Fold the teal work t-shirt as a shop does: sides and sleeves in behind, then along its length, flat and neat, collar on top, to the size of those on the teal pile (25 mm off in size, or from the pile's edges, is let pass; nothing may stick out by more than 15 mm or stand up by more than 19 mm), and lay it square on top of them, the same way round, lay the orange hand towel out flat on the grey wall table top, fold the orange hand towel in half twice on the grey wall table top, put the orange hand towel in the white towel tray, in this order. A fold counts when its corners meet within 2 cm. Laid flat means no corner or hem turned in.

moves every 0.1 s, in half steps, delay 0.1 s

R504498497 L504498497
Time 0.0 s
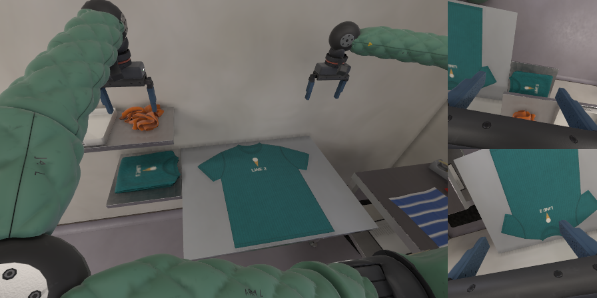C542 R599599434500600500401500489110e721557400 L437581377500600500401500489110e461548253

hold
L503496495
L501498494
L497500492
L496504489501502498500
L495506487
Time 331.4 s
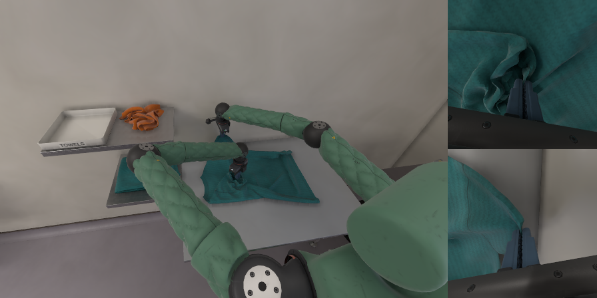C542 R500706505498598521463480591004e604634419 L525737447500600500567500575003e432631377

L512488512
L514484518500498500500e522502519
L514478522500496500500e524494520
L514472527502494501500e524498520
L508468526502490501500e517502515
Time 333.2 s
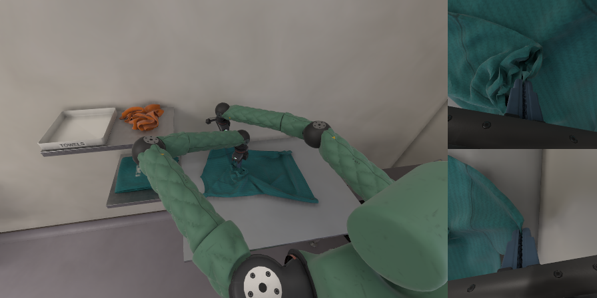C542 R500706506498598521463480591004e604634419 L527725457501600500552499585003e435625379

L492468465503492493500
L492462456505490489500
L493456448504490486500e458496458
L496454443504490486500
L501454443503490488500
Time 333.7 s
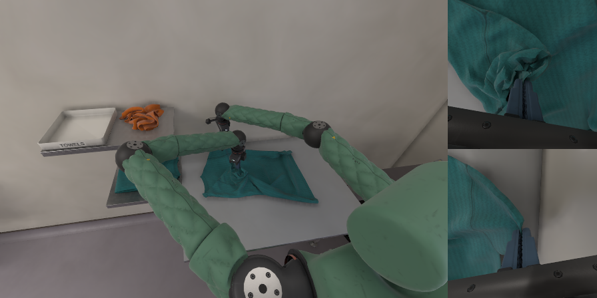C542 R500706505498598521463480591004e604634419 L524716447510599504545491589003e423622367

L504456440500488491500
R504496497 L507456439496490494500
L511456439493490497500e485492480
L511454439490490498500e492486485
L512454437488492501500e493482488
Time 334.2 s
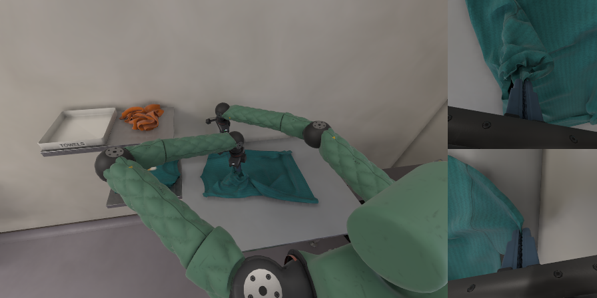C542 R500706505498598521463480591004e604634419 L525705432516599504535490593003e416619358

L513456435488492501500e493484488
L513460435488492501500
L514464433488492501500
L515468432488492501500
L514478429486490502500e494492490
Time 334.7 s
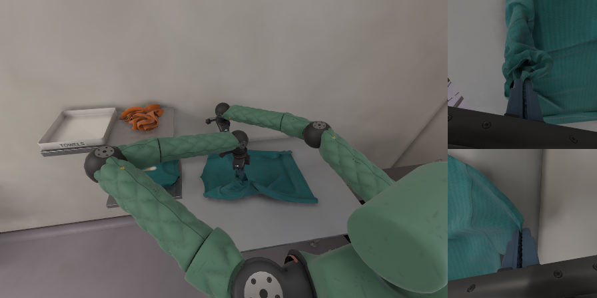C542 R500706505498598521463480591004e604634419 L527695415515599496529500596003e413615353

L515490425483490503500
L516500424482492505500
L517510426482494505500
L517518426482494505500e506510512
L516524428483492508500e505508513
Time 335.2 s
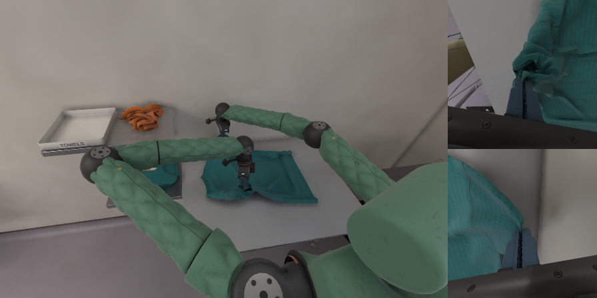C542 R500706505498598521463480591004e604634419 L531695396513598483521514597002e413614353

L515526430483492508500e507512514
L517530431481492507500
L517532435480492506500
L517536437482494505500
L513540440484494506500
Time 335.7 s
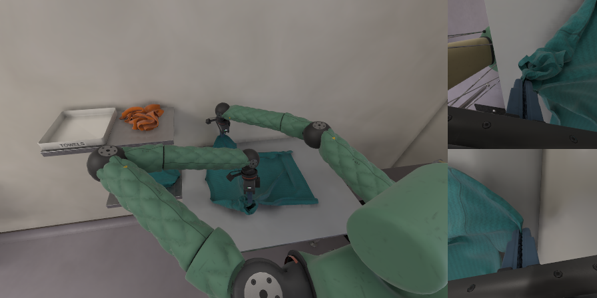C542 R500706505498598521463480591004e604634419 L534704378509594468513531594002e416618357

L513546444486494507500e511526523
L513548449488494507500
L511544459488494506500
L508540469491496505500
L505530480494496504500
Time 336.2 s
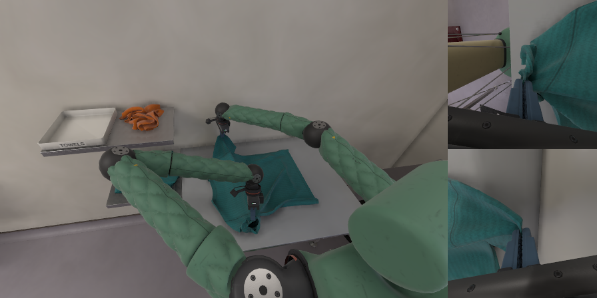C542 R500706505498598521463480591004e604634419 L537716366506590457506542590002e419625363

L504522486495498502500
hold
hold
L503496499
hold
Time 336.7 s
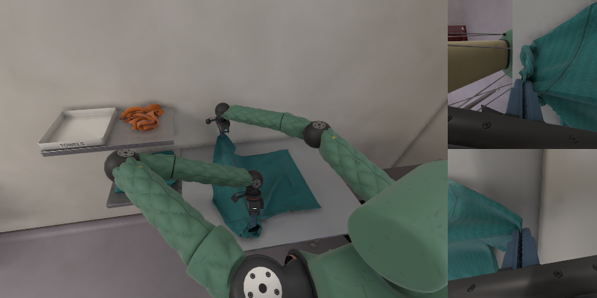C542 R500706505498598521463480591004e604634419 L537720364505589455504545589002e420627364

hold
hold
hold
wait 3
R504490491500502500500 L504502497
R505484485499504502500 L504506500
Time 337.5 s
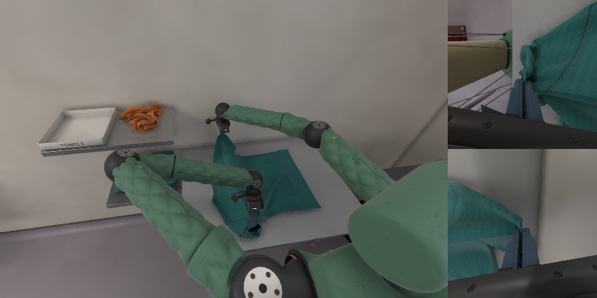C542 R500705505498598521464480591004e604633419 L537721364505589455505545589002e420627364

R507478477497506501500 L506512501502500501500
R508476469497508501500 L508516502504500502500
R508472460497510501500 L510520502e509506513
R509470453496510503500 L510522502502500501500e510510511
R511468450496512503500 L510522502504500500500
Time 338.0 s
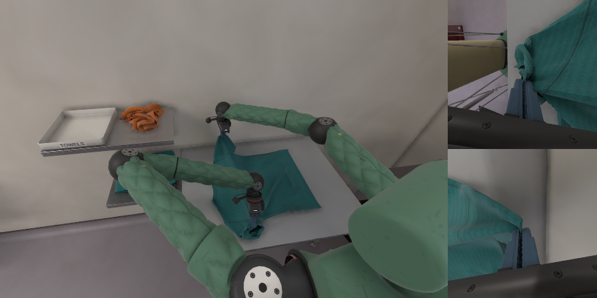C542 R501699497498598519471481594004e612629421 L539726365505590457504543590002e423629367

R511472448495512502500 L510520502
R510466445495512502500 L509516504
R511472443495512502500 L511518501502500501500
R510476445497512501500 L511516501
R512478446497512501500 L508516502
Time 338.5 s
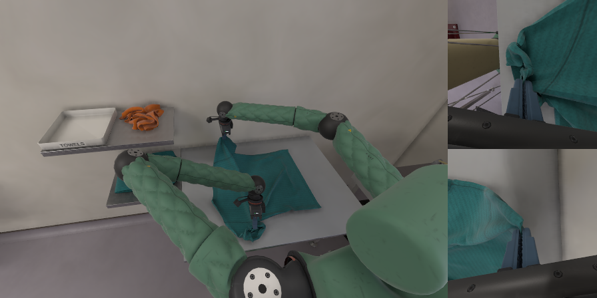C542 R504693483498599516482484597004e621624422 L541731366504591459504541591002e425632370

R510480451497510501500 L506512501502498501500
R510484460497508501500 L507508499
R508488469497506501500 L507506499502500501500
R507490477497504501500 L504504500
R504494486
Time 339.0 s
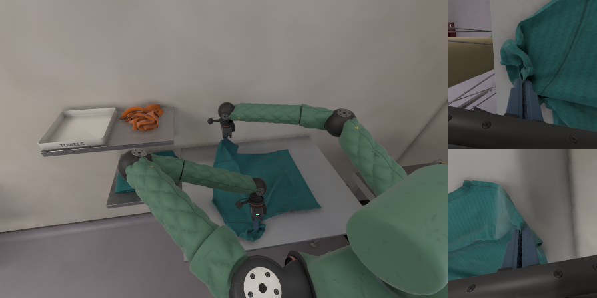C542 R505690474499599514489486598004e625621422 L542734366504591460504540591002e426634371

hold
hold
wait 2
L504498497
hold
hold
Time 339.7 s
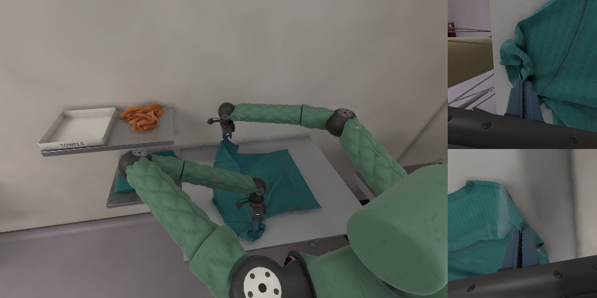C542 R506690473499599514489486598004e626621422 L542734366504591460504540591002e426634371

L502498496
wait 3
R502500505
R503508512502498501500
R501516521503496499500
R500522529504494500500
